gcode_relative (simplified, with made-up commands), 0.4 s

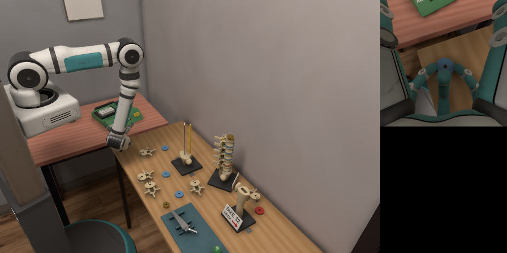R 413 80 42, 46 63 -62, 18 -75 -63, 95, tips 0 -115 132, 103 -33 136, 18 24 148, 13 -17 94, -21 -7 147. Base. Camera -193 -1020 963, 60 57 -56, 70 -72 1

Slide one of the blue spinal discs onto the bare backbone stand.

G91 G1 X13.9 Y-50.2 Z53.2 A-3.0 B3.1 C-13.4 S92.1
